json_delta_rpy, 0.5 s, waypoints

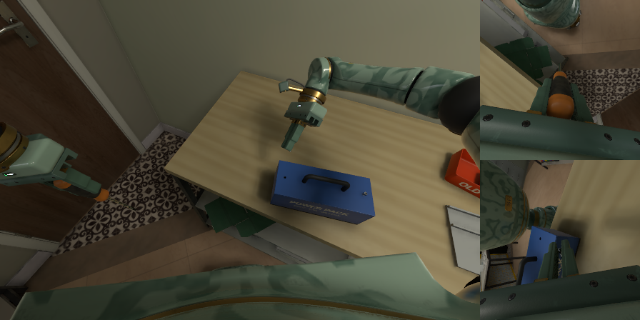R 444 -167 106, -63 48 -61, 76 21 -62, 7. L 320 285 185, -1 -21 -98, 7 98 -21, 29. Base. Camera 143 -6 522, 54 -5 -84, -9 -100 0

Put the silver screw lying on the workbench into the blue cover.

{"right": {"position": {"x": -69.3, "y": 13.9, "z": 21.5}, "rotation": {"roll": 41.6, "pitch": -13.8, "yaw": 16.0}, "grip": 0.00}, "left": {"position": {"x": 0.0, "y": -0.1, "z": 0.3}, "grip": 0.00}, "base": {"forward": -0.1, "left": -0.1, "turn_left": 0.0}}
